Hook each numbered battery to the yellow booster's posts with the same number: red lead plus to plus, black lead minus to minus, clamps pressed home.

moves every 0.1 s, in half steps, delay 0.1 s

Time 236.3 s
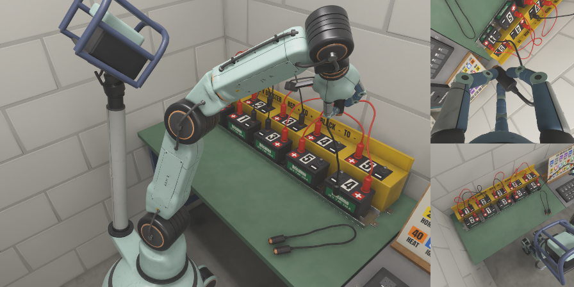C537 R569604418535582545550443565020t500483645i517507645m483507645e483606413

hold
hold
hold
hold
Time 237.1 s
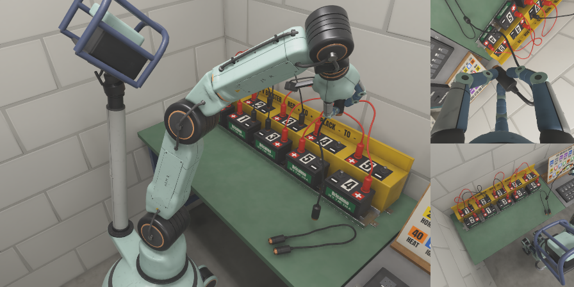C537 R569604418535582545550443565020t500483645i517507645m483507645e483606413

hold
hold
hold
Rt500513494
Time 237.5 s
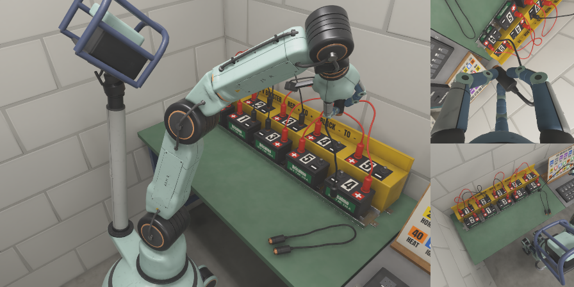C537 R569604418535582545550443565020t500483645i516507645m483507645e483606413

hold
hold
hold
hold
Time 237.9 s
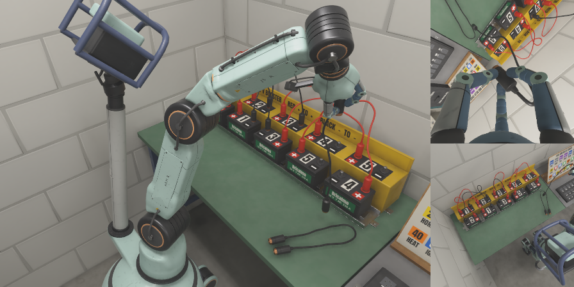C537 R569604418535582545550443565020t500483645i517507645m483507645e483606413

hold
hold
hold
hold
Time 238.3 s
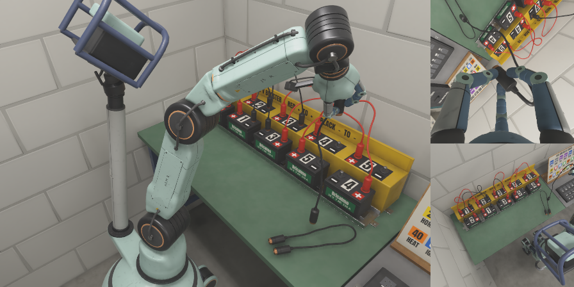C537 R569604418535582545550443565020t500483645i517507645m483507645e483606413

hold
hold
Rt500512494i471492482
hold
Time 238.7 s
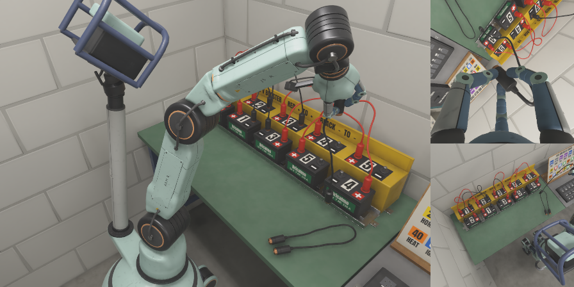C537 R569604418535582545550443565020t500483645i516508645m483507645e483606413

hold
Rm530491481
hold
hold
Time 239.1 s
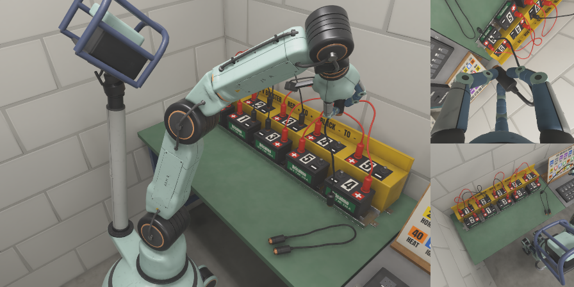C537 R569604418535582545550443565020t500483645i516508645m483508645e483606413

hold
Rt500511495i471493483
hold
hold
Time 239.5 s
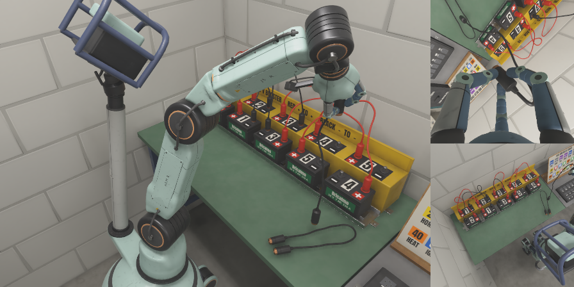C537 R569604418535582545550443565020t500483645i516508645m483508645e483606413

Rm530492481
Ri471493482
hold
Ri471493483
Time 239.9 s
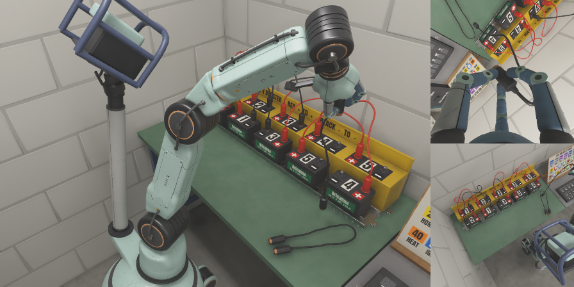C537 R569604418535582545550443565020t500483645i516508645m483508645e483606413

hold
hold
hold
Rt499510496
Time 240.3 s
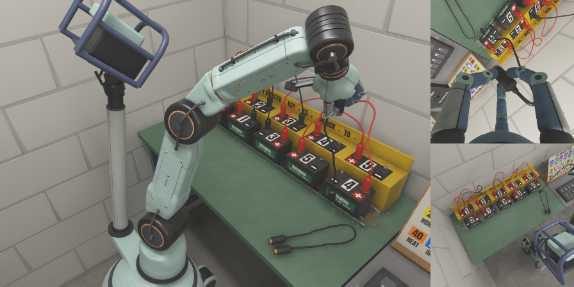C537 R569604418535582545550443565020t500483645i516508645m483508645e483606413

hold
hold
hold
hold
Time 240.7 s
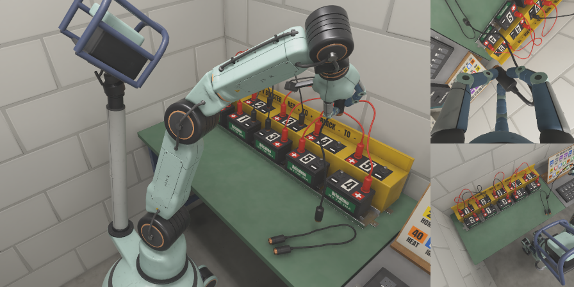C537 R569604418535582545550443565020t500483646i516508645m483508645e483606413

hold
hold
hold
Rm530492480
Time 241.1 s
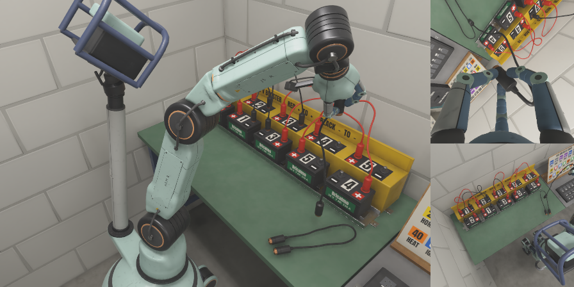C537 R569604418535582545550443565020t500483646i516508645m483508645e483606413

Rt499509495
hold
hold
Rt499509496i471494482
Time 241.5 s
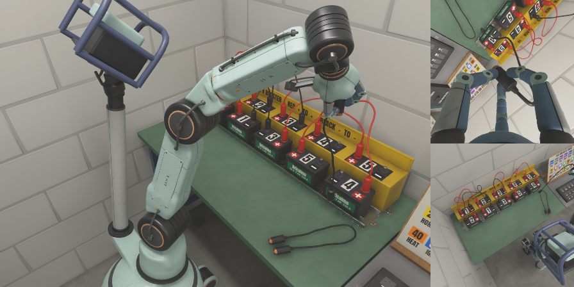C537 R569604418535582545550443565020t500483645i516508645m483508645e483606413

hold
hold
hold
hold
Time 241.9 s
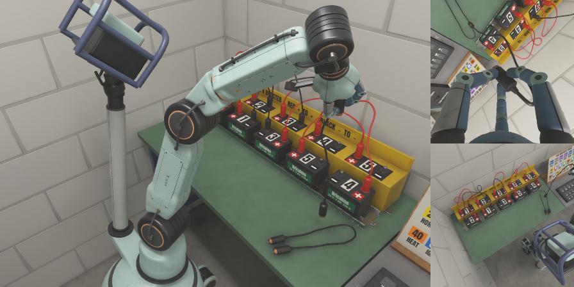C537 R569604418535582545550443565020t500483645i516508645m483508645e483606413

hold
Rm531492480
R500500502t499508496
R489500515495504506500t499508497
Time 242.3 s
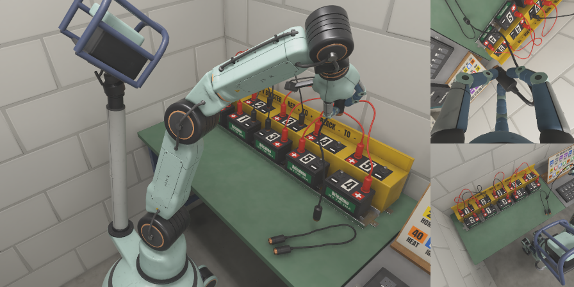C537 R569604418535582545550443565020t500483645i516508645m483508645e483606413

R472498536489506513500t499508497
R452496558484508517500
R439498572480510518500t499508496
R426500581480510518500t499508496
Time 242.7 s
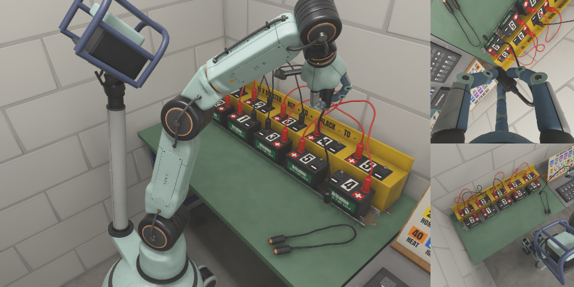C537 R560604429527590534560457567020t500483645i516508645m483508645e478604418

R422500581482512516500t499508496
R416500574485512515500t499508497
R413502566487512513500t499508497
R408502559489512511500t499508497
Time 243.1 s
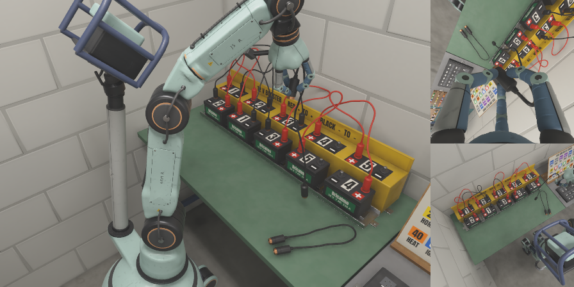C537 R539605447519596518571474565020t500483646i516508645m483508645e466602420

R402504553491512509500
R399508543493512509500
R402514533495510508500
R437546512500506502500
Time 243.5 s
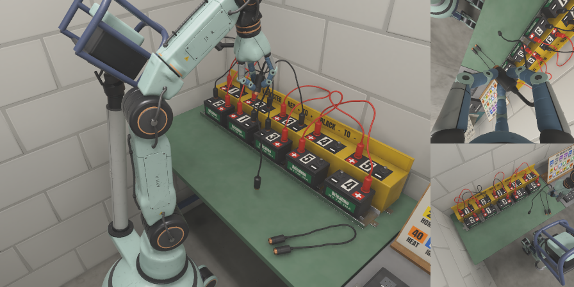C537 R518608455516598512578480560020t500483646i516508645m483508645e454601411

R479584490504502498500t499507497
R504602476507502495500t499507497
R516606475507500493500t499507497i470495482
R524604480505500494500t499507497
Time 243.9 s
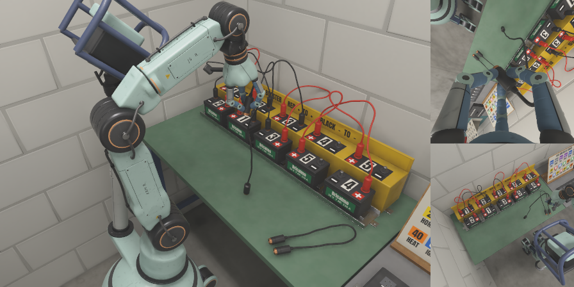C537 R519628451519597515577476558020t500483646i516508645m483508645e438602403

R532602485t499507497
R541600488500500500500t499507497
R549594491t499507497
R559588496t499507497
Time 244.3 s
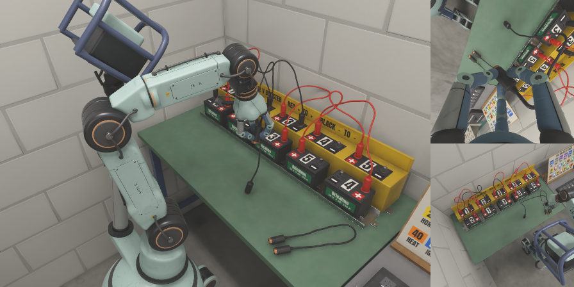C537 R528650448520597515577475558020t500483646i516508645m483508645e435603408

R569584497t499507497
R575582497502500496500t499507497
R577578497505500492500t499507497
R579574498507500491500t499507497m532492480
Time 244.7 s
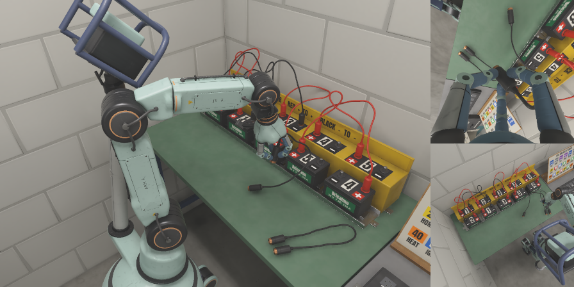C537 R544668448522596517577473558020t500483646i516508645m482508645e446601414

R583572498509500487500t499507497
R584568500509500487500t499507497
R586566502509502487500t499507497
R592562507509502485500t499507497
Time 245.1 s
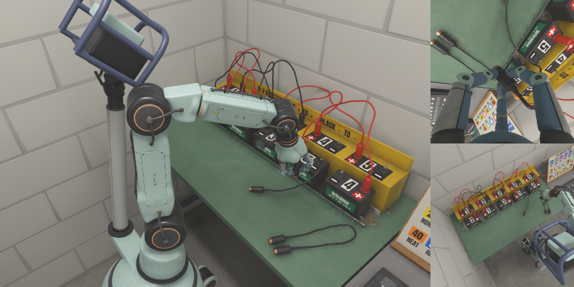C537 R562684447529593523574463556020t500483646i516508645m483508645e461602419

R593554513509500485500t499507497
R594540525509500485500t499507497
R597526539509500487500t499507497
R593510553509500489500t499507497
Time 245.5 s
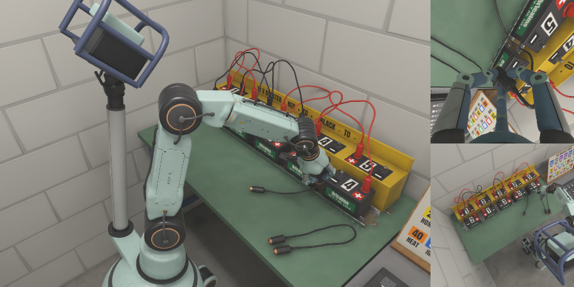C537 R583693452538588529570452553020t500483646i516508645m483508645e479605422

R586500563507500489500t499507497
R576500564507500491500t499507497
R567502557507500493500t499507497
R554504545505500494500t499507497
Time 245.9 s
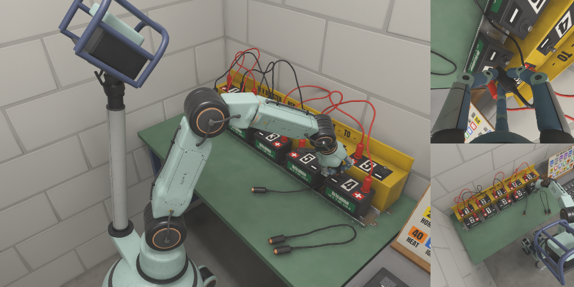C537 R600694465543584533567446550020t500483646i516508645m483508645e493612426

R541506534505500494500t499507497
R522504520t499507497
R507500509t499507497
Rt499507497
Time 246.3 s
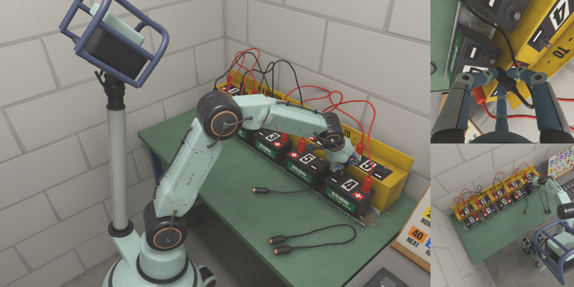C537 R606695469545583534566444550020t500483646i516508645m483508645e498614428

Rt499505497i476496487m526495485
Rt499504498i479497490m523496488
Rt499504498i478497489
Rm527493485
